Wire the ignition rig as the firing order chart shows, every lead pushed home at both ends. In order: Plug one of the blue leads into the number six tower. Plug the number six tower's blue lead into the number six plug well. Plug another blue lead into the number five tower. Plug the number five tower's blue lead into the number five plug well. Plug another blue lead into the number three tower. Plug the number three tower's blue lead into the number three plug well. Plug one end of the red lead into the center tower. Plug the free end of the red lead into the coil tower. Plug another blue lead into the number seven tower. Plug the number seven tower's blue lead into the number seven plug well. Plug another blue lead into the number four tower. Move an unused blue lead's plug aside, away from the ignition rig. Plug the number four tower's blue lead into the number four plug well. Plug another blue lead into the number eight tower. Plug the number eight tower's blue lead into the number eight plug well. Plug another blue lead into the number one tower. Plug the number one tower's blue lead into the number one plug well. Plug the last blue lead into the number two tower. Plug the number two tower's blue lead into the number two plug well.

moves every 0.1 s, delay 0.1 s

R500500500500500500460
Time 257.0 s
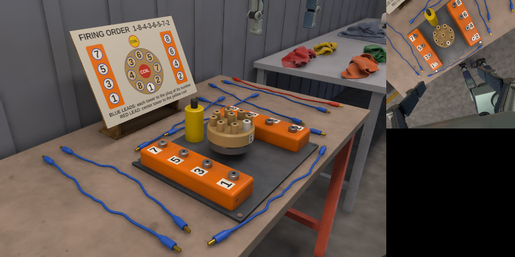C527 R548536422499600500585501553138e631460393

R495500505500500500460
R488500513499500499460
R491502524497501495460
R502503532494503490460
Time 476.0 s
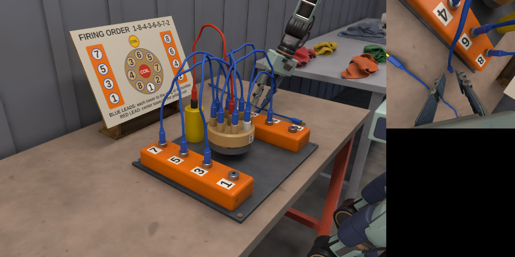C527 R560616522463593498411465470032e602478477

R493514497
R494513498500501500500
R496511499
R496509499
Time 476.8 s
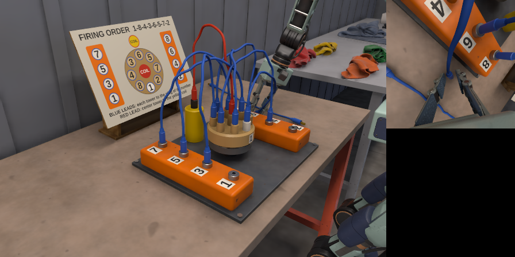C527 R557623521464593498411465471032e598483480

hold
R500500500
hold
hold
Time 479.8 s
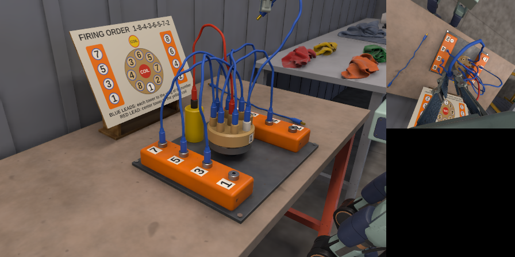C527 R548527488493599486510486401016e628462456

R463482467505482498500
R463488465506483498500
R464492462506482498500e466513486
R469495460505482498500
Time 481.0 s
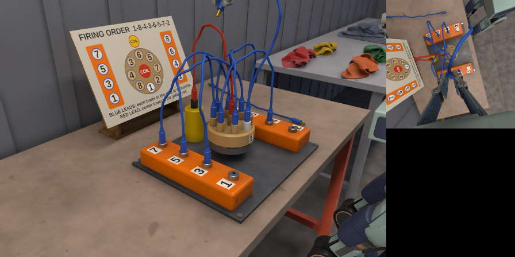C527 R517520438504600508577502436016e597478439

R497514456504482497500
R500516460504483498500
R503519463505482498500
R505522467505482498500
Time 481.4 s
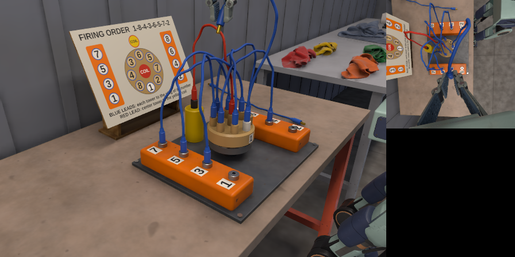C527 R516527417504598518593503463016e594484426

R506525470506483498500
R509527473507483498500
R512530476507483498500
R514532481507483499500
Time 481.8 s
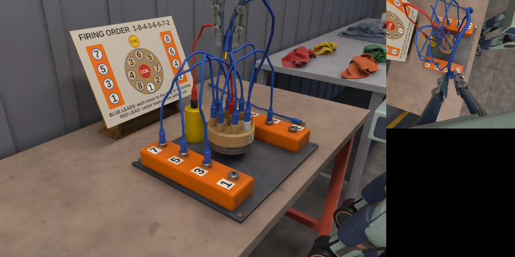C527 R519537405502596527599502486016e597484420

R515535485508483499500
R514534488508483500500
R512535490507483500500
R511534493507483500500
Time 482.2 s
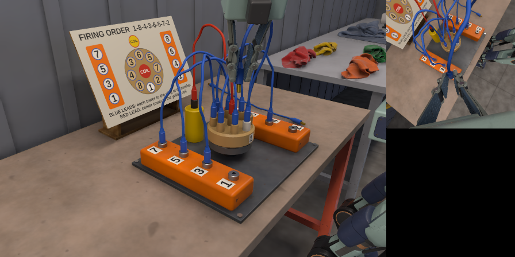C527 R526554397493592539599501515016e606480414

R509534495507483501500
R507534498506482502500
R505533501506483502500
R504532504505483503500
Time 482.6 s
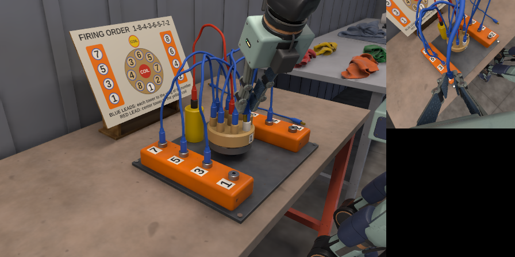C527 R529569396480587545591500540016e611479412

R502533506505482503500
R500534509504482503500
R498537510504483503500
R496541511503484503500
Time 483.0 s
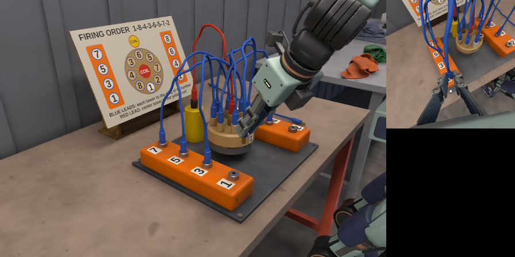C527 R530584399464582544578500563016e614478410

R495541510502486502500
R495533508501490501500
R496522505500494501500
R498510503
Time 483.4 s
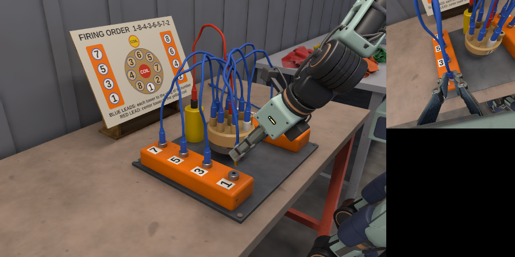C527 R528599402454580539565500576016e612481407

R500503501
hold
hold
hold
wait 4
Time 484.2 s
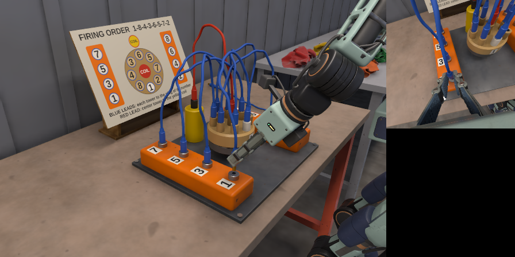C527 R527602403453580538564501577016e612482406

R500501500501501500500
R500502500502501500500
R499502499502501500500
R499502500502501500500
R500504500
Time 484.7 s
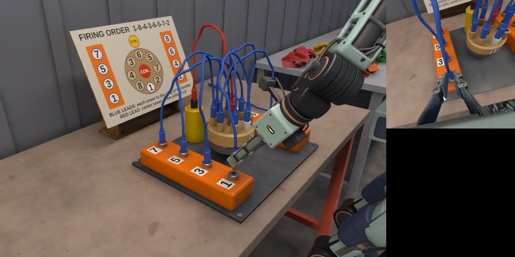C527 R527602403454579541565499576016e611483405

R500506500
R500507500
R500506500
R500505500
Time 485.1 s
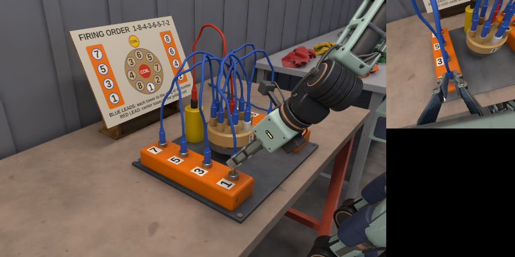C527 R527604403454578542565498576016e610485403

hold
hold
R500506501
R500510501
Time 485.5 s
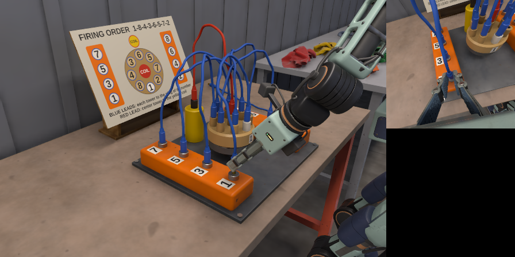C527 R527606403454578542565498576016e610485403

R500513501499501499500
R500514501499501498500
R500517501498500497500
R501518502
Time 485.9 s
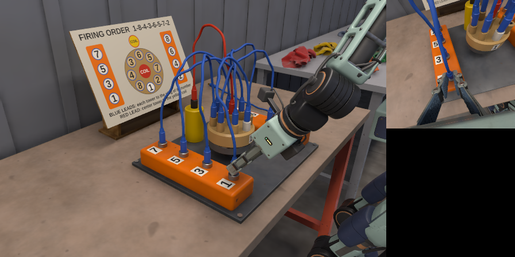C527 R527608403454579542566498575016e609487402

hold
hold
R500511501
R500506501500500498500
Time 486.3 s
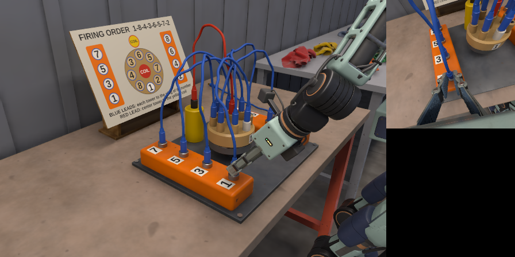C527 R527608403454578541566499575016e609487401

R500501501
R500496500501500500500
R500495500
hold
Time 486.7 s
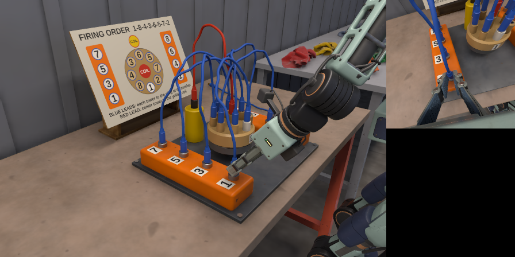C527 R527608403454579542566498576016e609487402

hold
R500495500500500500510
hold
hold
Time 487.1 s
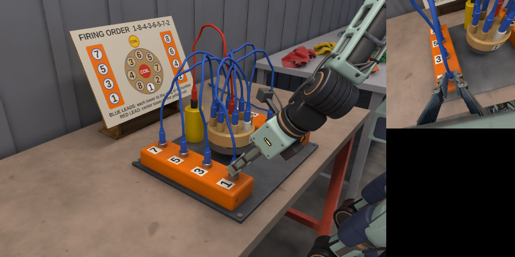C527 R527607403455579542566498575020e609486402

hold
R505499496
R512493491500500499500
R523493491498500495500
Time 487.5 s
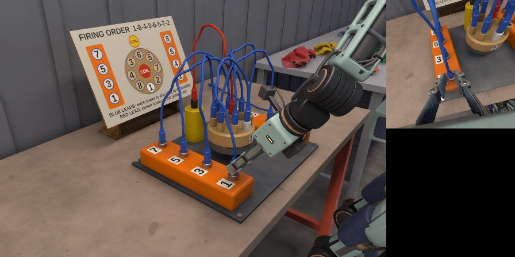C527 R528606402455579542565498576026e610486402

R534501498496500489500
R538510512495501485506
R537513523493501483500
R534509532491502483500
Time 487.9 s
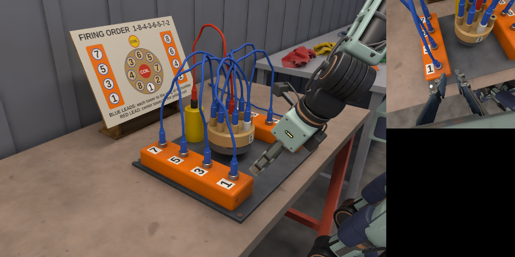C527 R544608405471589535565491576031e611478412

R530499540490503486500
R527491545488505489500
R523487547487506491500
R518488547488505493500
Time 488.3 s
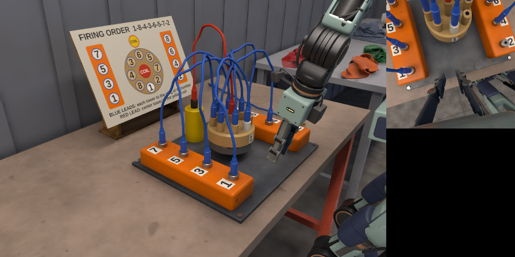C527 R556605424488597521567492573032e614469433

R514492546488504495500
R510496538490503497500
R507500527493502499500
R504502514496501499500
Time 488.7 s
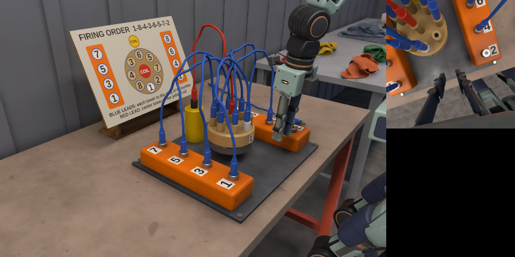C527 R560603440493600506570500571032e619465447

R501501506
hold
R500500500
hold
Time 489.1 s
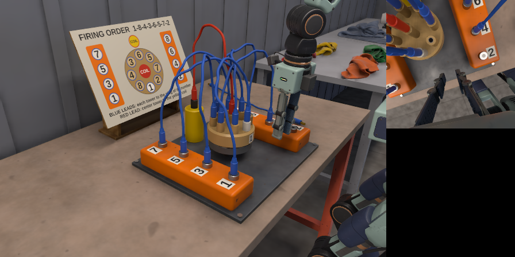C527 R560603442494600505571501571032e619465448

B496500500
B484500500
B469501499
B455501499
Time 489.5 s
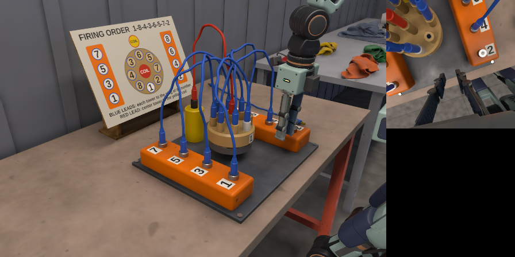C527 R563603439494600505571500571032e621465446

B448501499
B448501499
B455502499
B468501499
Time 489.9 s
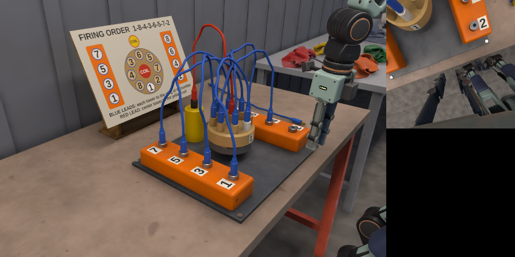C527 R582603423494600505571501571032e640465429

B484501500
hold
R499501501500500500500
hold
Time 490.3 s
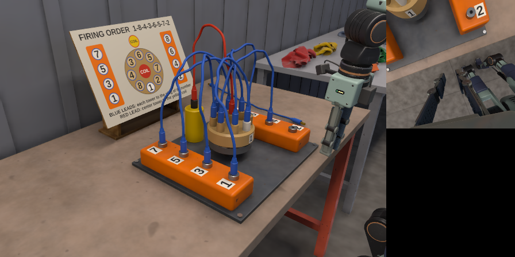C527 R585603420494600506571501571032e643465426

hold
hold
R503499510498501499500
R507499522497502498500
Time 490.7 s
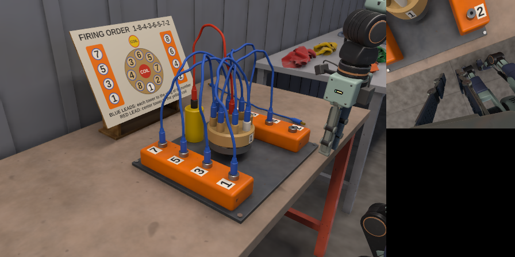C527 R585603422494600505571501570032e643465427

R511501535494503496500
R513505542492504495500
R512507547491504494500
R510506549490503493500
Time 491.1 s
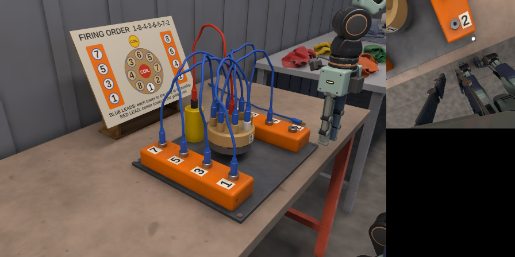C527 R590605440501600494575503566032e642465438

R506505550488501492500
R504505551487501491500
R502505552487501490500
R501505551487500490500
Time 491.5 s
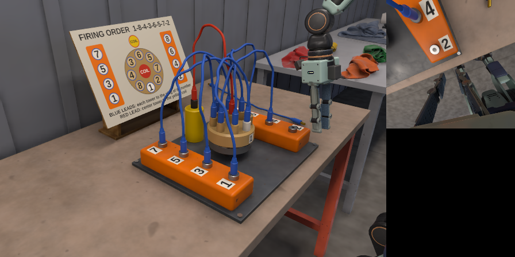C527 R592607462514596475577505564032e634473455

R500505551487500490500
R500505551487500489500
R500506551487500489500
R500507551489500490500
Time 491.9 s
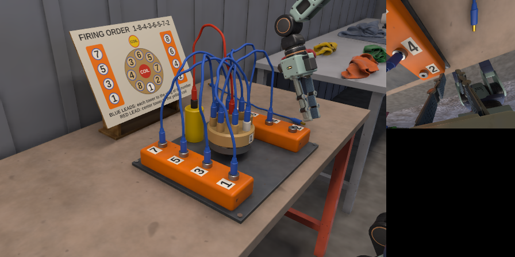C527 R591609484529585456578506563032e623491475

R501509551491500491500
R501511550493500491500
R501514546495499492500
R501516541497499493500
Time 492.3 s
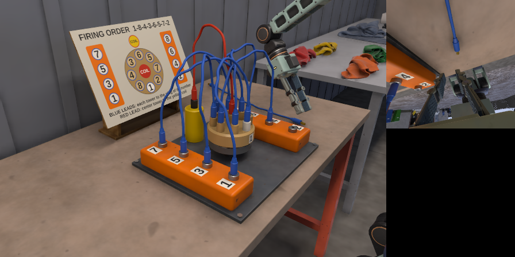C527 R592613506540575447578503562032e617517490

R501515528
R501513516501500498500
R499507506
R499503502
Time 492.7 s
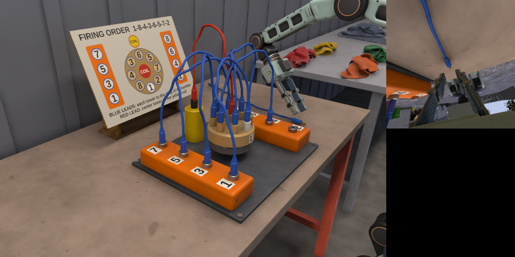C527 R592618515543572446578501562032e616529494

hold
hold
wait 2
R499500500
hold
